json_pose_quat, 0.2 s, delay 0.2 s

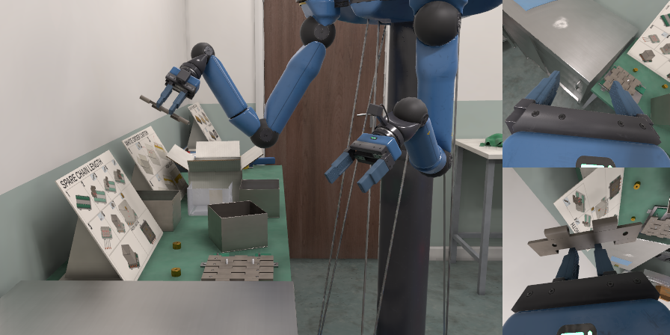R 555 -367 390, 72 18 -67, -61 63 -48, 31. L 485 286 266, 81 -9 -57, -11 -99 0, 94. Base. Camera 1309 1028 512, -60 -78 -19, -79 61 -1
{"right": {"position": [0.555, -0.367, 0.390], "rotation": [0.395, -0.420, 0.812, -0.093], "gripper": 0.031}, "left": {"position": [0.485, 0.286, 0.266], "rotation": [0.025, 0.886, -0.048, 0.461], "gripper": 0.094}, "base": [0.000, 0.000, 0.000]}

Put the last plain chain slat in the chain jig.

{"right": {"position": [0.553, -0.326, 0.355], "rotation": [0.340, -0.265, 0.902, -0.031], "gripper": 0.000}, "left": {"position": [0.485, 0.287, 0.266]}}
